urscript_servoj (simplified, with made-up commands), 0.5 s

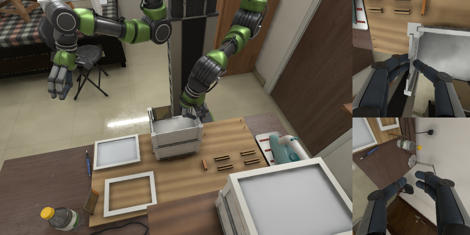R joints 64 -9 129 0 -103 -49, 324 -565 387, 71 -35 -60, 64 -1 77, 17, tips 0 -18 145, 12 16 146, -12 16 147. L joints -45 8 89 19 -79 134, 386 -103 215, -1 24 -97, -1 -97 -24, 6, tips 0 12 144, 12 -11 146, -12 -11 146. Torso joints 830. Base. Camera 833 -278 842, -59 12 -80, 21 98 -1
right: servoj([1.1191, -0.1552, 2.2580, 0.0065, -1.7989, -0.8519])
right: rq_move(220)
right: set_thumb([0.000, -0.018, 0.145])
right: set_index([0.012, 0.016, 0.146])
right: set_middle([-0.012, 0.016, 0.147])
left: servoj([-0.7879, 0.1441, 1.5454, 0.3280, -1.3760, 2.3400])
left: rq_move(242)
left: set_thumb([0.000, 0.012, 0.144])
left: set_index([0.012, -0.011, 0.146])
left: set_middle([-0.012, -0.011, 0.146])
set_torso([0.830])
set_base([0.000, 0.000, 0.0000])

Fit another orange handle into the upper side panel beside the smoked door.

right: set_index([0.012, 0.017, 0.146])
right: set_middle([-0.012, 0.017, 0.147])
left: servoj([-0.7898, 0.1459, 1.5972, 0.3243, -1.4259, 2.3590])
left: rq_move(226)
left: set_thumb([0.000, 0.018, 0.145])
left: set_index([0.012, -0.016, 0.147])
left: set_middle([-0.012, -0.016, 0.146])
set_base([0.000, 0.000, -0.0001])
